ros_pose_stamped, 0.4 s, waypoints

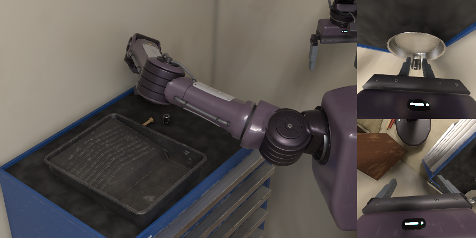R 376 17 1235, 0 0 -100, 0 100 0, 110. L 688 448 1033, 60 -33 -73, 47 88 0, 30. Camera -908 567 1998, 81 -9 -58, -10 -99 1
right_pose: {position: {x: 0.3758, y: 0.0171, z: 1.2348}, orientation: {x: 0.000, y: -1.000, z: 0.001, w: 0.001}}
right_gripper: {position: 0.1100}
left_pose: {position: {x: 0.6877, y: 0.4484, z: 1.0327}, orientation: {x: 0.226, y: 0.901, z: -0.091, w: 0.358}}
left_gripper: {position: 0.0302}

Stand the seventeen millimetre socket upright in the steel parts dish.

right_pose: {position: {x: 0.3754, y: 0.0171, z: 1.2349}, orientation: {x: 0.000, y: -1.000, z: 0.000, w: 0.000}}
left_pose: {position: {x: 0.6867, y: 0.4485, z: 1.0220}, orientation: {x: 0.226, y: 0.902, z: -0.091, w: 0.357}}
left_gripper: {position: 0.0004}
